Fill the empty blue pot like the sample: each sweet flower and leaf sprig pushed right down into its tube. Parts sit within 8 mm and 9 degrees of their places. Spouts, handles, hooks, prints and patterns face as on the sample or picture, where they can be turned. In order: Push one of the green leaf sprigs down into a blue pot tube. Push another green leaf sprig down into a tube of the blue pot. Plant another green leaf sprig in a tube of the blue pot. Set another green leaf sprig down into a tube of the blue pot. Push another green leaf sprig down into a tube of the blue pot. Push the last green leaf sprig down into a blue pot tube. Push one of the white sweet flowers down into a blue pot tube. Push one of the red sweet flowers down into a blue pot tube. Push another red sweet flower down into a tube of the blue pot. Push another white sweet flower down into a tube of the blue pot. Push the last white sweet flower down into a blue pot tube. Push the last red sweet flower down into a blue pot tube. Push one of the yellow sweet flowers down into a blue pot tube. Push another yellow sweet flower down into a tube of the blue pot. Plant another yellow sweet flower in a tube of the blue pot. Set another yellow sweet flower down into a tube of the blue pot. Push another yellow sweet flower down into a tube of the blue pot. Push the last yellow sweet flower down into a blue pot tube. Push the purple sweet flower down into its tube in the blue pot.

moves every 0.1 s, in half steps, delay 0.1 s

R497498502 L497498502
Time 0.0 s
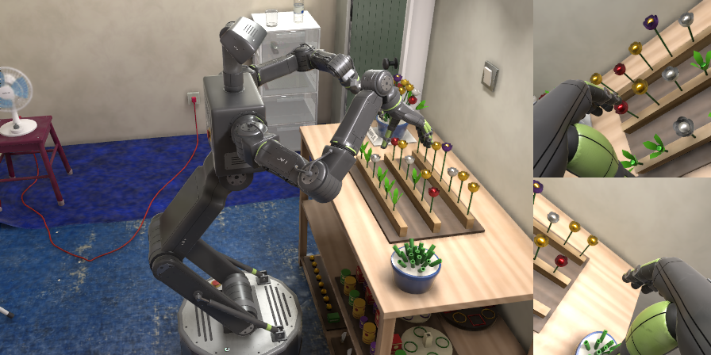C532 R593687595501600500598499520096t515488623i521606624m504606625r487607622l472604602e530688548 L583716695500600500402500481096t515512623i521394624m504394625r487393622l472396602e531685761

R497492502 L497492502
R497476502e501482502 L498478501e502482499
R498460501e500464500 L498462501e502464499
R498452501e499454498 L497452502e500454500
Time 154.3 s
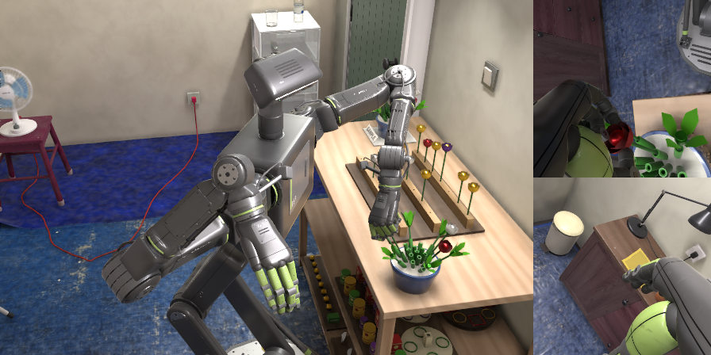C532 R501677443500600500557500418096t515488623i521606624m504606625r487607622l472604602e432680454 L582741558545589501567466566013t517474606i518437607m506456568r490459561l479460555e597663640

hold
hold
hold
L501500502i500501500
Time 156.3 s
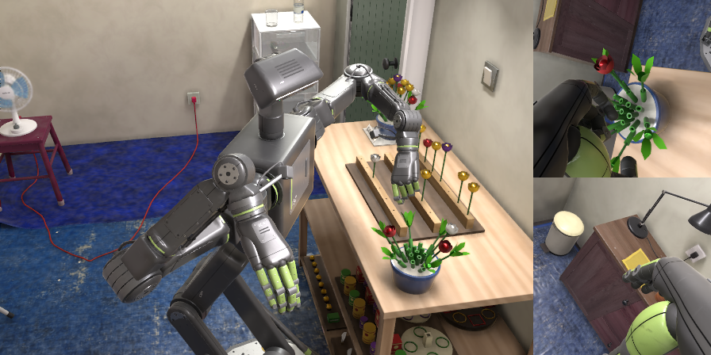C532 R502677443500600500557500418096t515488623i521606624m504606625r487607622l472604602e432680454 L599729592533595500544485589028t516483607i516423608m506457574r490460566l478461559e569676681

L528506607493468511500
L522506608493468511500
L518506609493468511500e423546524
L511508609496468512500e428548516
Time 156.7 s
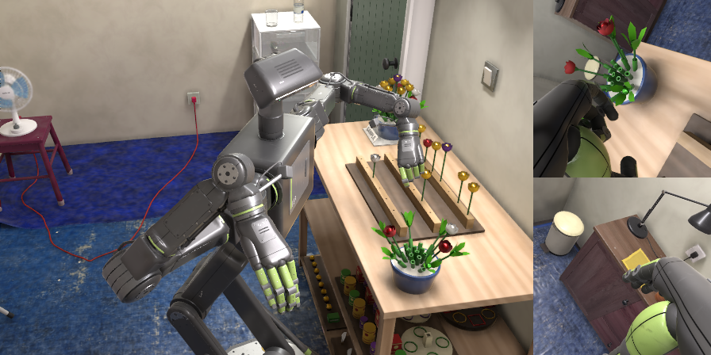C532 R502677443500600500557500418096t515488623i521606624m504606625r487607622l472604602e432680454 L605730616524597500522495597028t516483607i516423608m506457574r490460566l478460559e549687691

L505510607496466512500
L501510608496466512500
L495514609497468511500
L486514607497468511500e448528499
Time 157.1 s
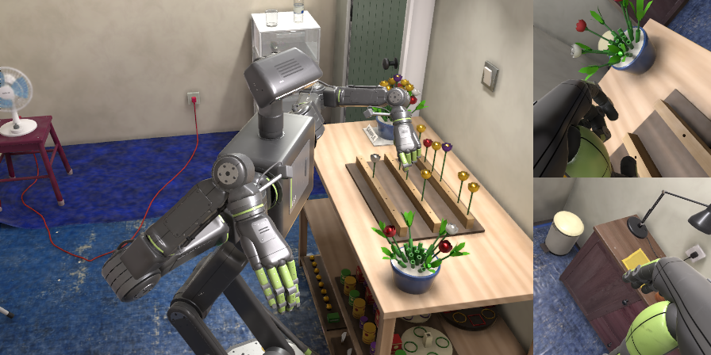C532 R501677443500600500557500418096t515488623i521606624m504606625r487607622l472604602e432680454 L606733640515599500497501600028t516483607i516423608m506457574r490460566l478460559e534697693

L482514608498466513500e451526497
L477516604498466513500e451516497
L473520601500468512500e456512497
L470526596502472511500e459512495
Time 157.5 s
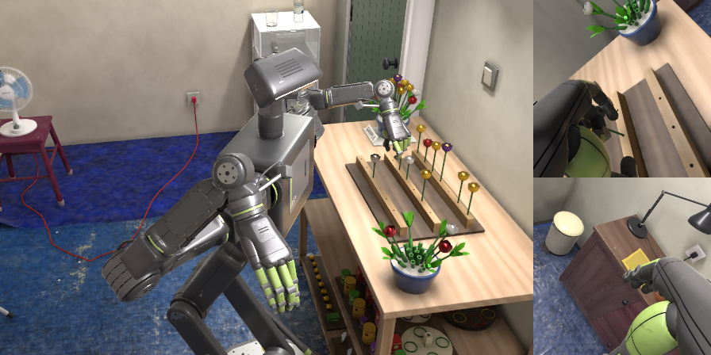C532 R501677443500600500557500418096t515488623i521606624m504606625r487607622l472604602e432680454 L601737667506600499469502595028t516483607i516423608m506457574r490460566l478460559e520703693

L466530587501476509500e464510494
L474534561501484506500
L484534536
L495520515501498502500
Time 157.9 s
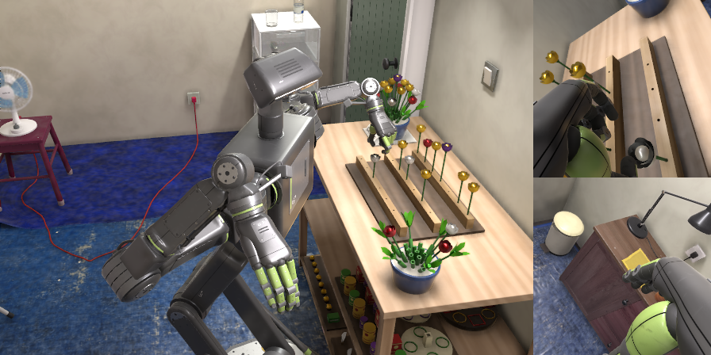C532 R501677443500600500557500418096t515488623i521606624m504606625r487607622l472604602e432680454 L594743683500600500455501589028t516483607i516423608m506457574r490460566l478460559e514704692

hold
hold
hold
hold
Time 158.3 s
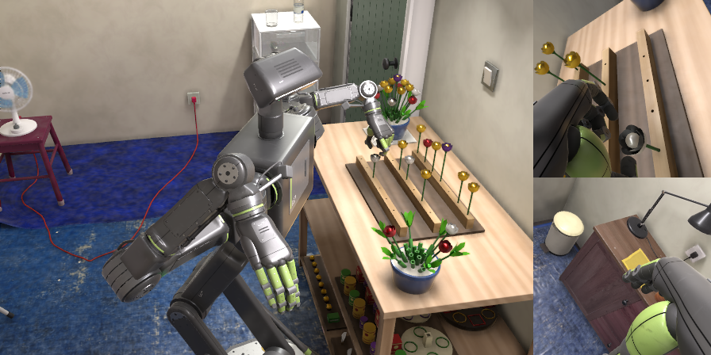C532 R502677443500600500557500418096t515488623i521606624m504606625r487607622l472604602e432680454 L593746685500600500454500589028t516483607i516423608m506457574r490460566l478460559e514704692

hold
L502500496
L504500495
hold
hold
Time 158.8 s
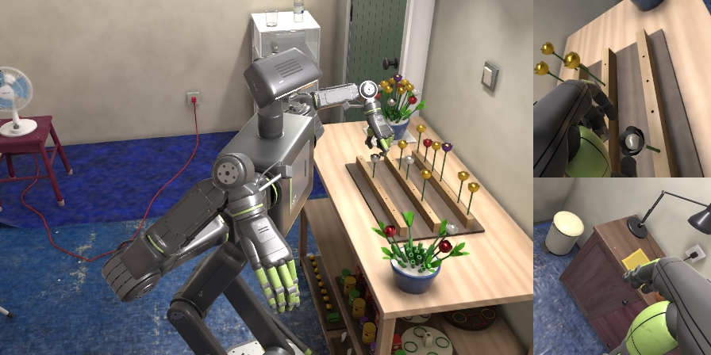C532 R501677443500600500557500418096t515488623i521606624m504606625r487607622l472604602e432680454 L594746684500600500454500589028t516483607i516423608m506457574r490460566l478460559e514704692

hold
L501512497
L501528494
L501532494
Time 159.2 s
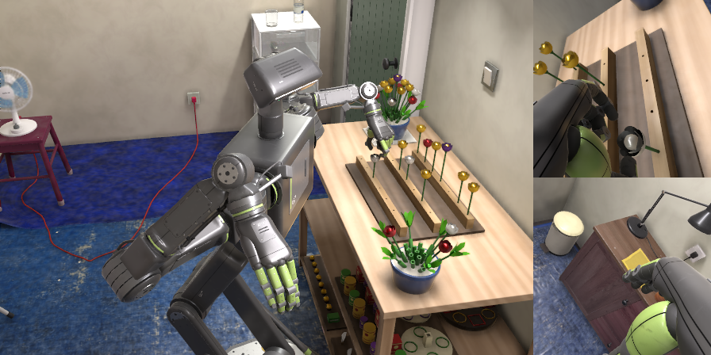C532 R501677443500600500557500418096t515488623i521606624m504606625r487607622l472604602e432680454 L594748684500600500454500589028t516483607i516423608m506457574r490460566l478460559e514705692

L501528497
L502516499
L502506499
hold
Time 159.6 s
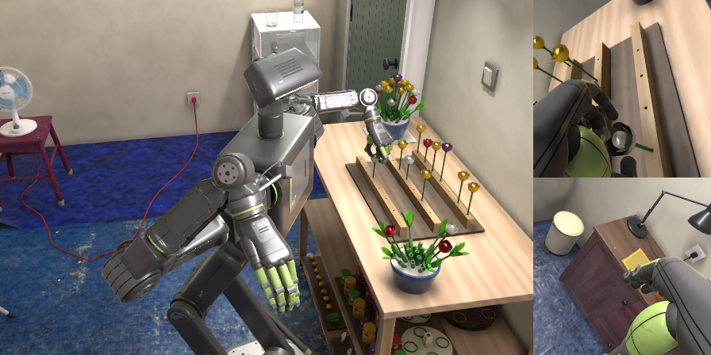C532 R501677443500600500557500418096t515488623i521606624m504606625r487607622l472604602e432680454 L594753684500600500454500589028t516483607i516423608m506457574r490460566l478460559e513706691

hold
Lt501494499i501505500
hold
Li501505500
Lt500498500i500505500
